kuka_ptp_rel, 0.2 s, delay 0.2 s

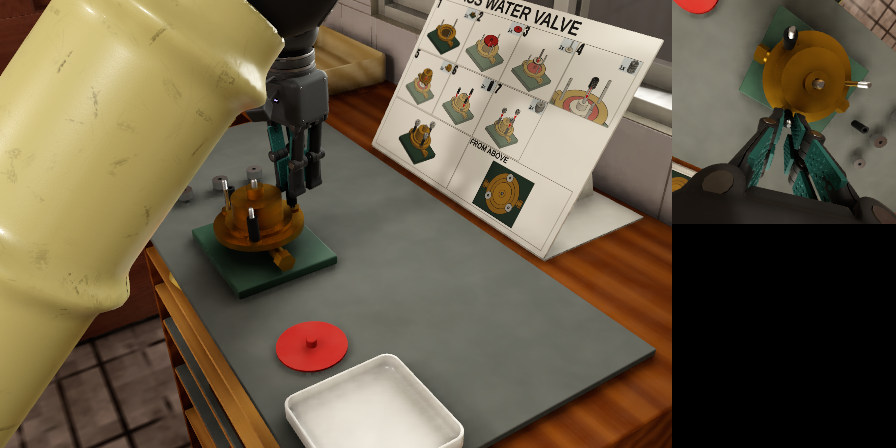R joints 139 16 44 94 -41 -68 52, 751 -23 984, 0 1 -100, 8 100 1, 12. Torso joints 454. Camera 197 -589 1405, 63 57 -53, 65 -76 -5

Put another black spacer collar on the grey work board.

PTP_REL {A1 0.34, A2 0.14, A3 1.08, A4 -1.25, A5 0.02, A6 -2.06, A7 -0.83}
GRIP(0.0)
SET_torso({t1 1.6})
